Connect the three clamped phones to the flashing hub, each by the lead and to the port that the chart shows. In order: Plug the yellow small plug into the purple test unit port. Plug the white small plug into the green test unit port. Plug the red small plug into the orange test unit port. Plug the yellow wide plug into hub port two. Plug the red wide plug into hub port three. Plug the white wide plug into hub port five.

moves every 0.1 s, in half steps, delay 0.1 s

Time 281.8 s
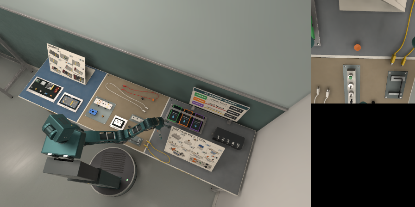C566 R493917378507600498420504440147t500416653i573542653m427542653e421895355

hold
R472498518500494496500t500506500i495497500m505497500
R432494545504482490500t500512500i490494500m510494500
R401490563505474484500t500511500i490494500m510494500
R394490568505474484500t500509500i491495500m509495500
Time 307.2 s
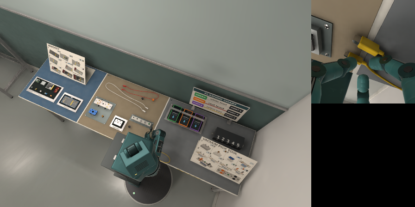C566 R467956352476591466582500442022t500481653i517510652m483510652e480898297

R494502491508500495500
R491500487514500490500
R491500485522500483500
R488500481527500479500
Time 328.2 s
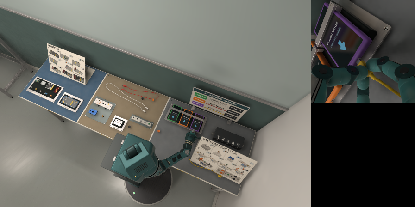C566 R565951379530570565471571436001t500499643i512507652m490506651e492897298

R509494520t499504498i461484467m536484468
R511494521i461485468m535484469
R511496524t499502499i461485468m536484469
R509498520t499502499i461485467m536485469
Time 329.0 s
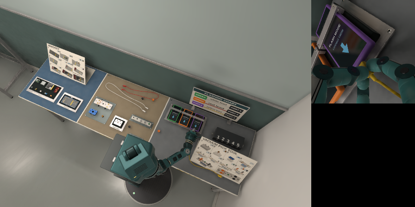C566 R566951380530570565471571436000t500500642i512507651m490506650e493896300

R507498516
R503498507
R500498500t500505497i474485481m524486482
R498498499t500502499i491495496m508495496
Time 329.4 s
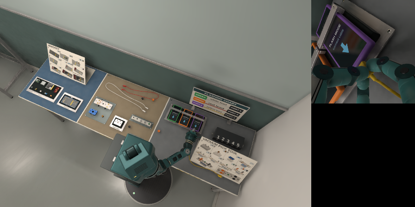C566 R566951380530570565472572436000t500500642i512507651m490506650e493896299

R498496496t500500499i501500500m499500500
R495494492t500499500
R493492489t500500499
R490486482
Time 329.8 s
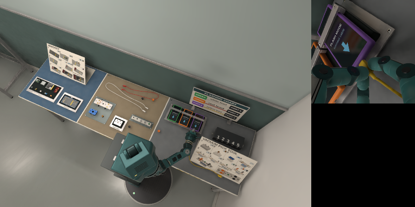C566 R565950379530570565472572436004t500500642i515509653m488507651e492897298

R489480476
R488476471
R488474471t500493505i501500500m498501500
R493482481t500488508i502501500m497502501
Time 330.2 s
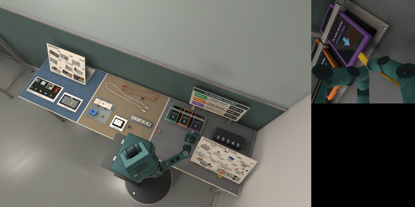C566 R563946374530570565472572436002t500500641i514508652m489507651e487897295

R496494495t500486509i502501501m496502502
Rt500489506
Rm498501501
Rt500496502
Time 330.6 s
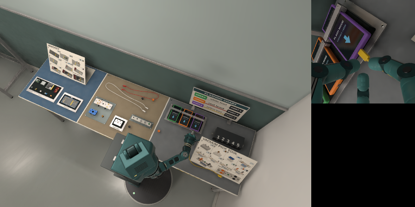C566 R562944372530570565472572436017t500485651i516509653m485509652e484898293

hold
R489494498498500499500t500498501i501501500m499501500
R472486499494496499500t500498500
R451478503489492498500
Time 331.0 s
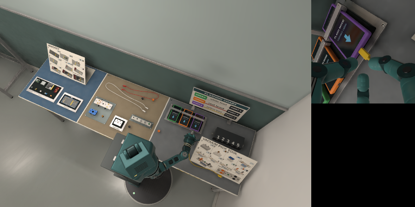C566 R560943372530570565472571436020t500482653i516509653m484509653e483898293

R437470506485490498500
R430456522480488497500
R428438547477484495500
R438426570477482495500
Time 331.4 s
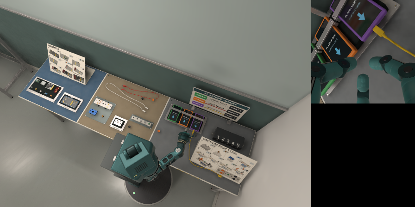C566 R547936376527577558480563425022t500481652i517510653m484509653e476898289

R451424585476482497500
R461424593473482497500
R462422594474484496500
R463420593476484497500
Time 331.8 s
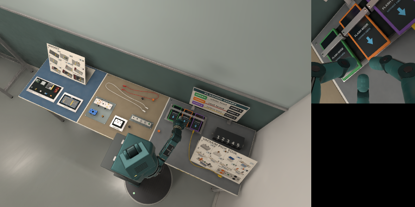C566 R536920393523586546493548413022t500480652i517510653m484509653e484898297

R462420592476484497500
R469440568480488497500
R485472531491494499500
hold
